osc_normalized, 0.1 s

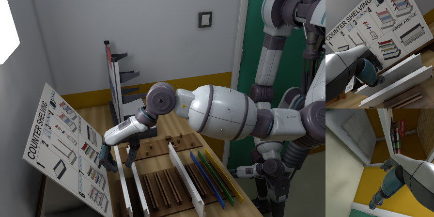R 235 -2 464, -10 -67 -73, 98 -18 3, 119, tips 21 -14 152, 30 130 154, 6 130 154. L 884 415 1021, 7 3 -100, -99 -10 -7, 23, tips 21 -37 153, 30 -79 155, 6 -80 154. Base. Camera 838 1021 1534, -13 -87 -48, -99 16 -3

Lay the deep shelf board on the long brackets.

[0.000, 0.000, 0.000, 0.000, 0.000, 0.000, -1.00, 0.000, 0.000, 0.000, 0.000, 0.000, 0.000, 0.000, 0.000, 0.000, 0.005, 0.000, -0.068, 0.003, -0.005, -0.006, 0.61, 0.000, 0.000, 0.000, 0.000, 0.000, 0.000, 0.000, 0.000, 0.000, 0.000, 0.000, 0.000]
